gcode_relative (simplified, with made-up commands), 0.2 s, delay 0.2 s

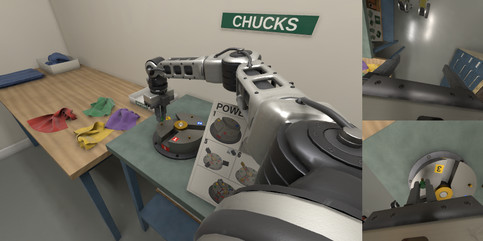R 503 -470 967, 0 -1 -100, -16 -99 1, 15. L 358 189 1307, 0 0 -100, 0 100 0, 110. Base. Head -53 36. Camera 94 -69 1358, 49 -65 -58, -79 -61 0

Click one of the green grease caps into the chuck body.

T1 G91 G1 X0.0 Y0.0 Z0.0 A0.0 B0.0 C0.0 S0.0
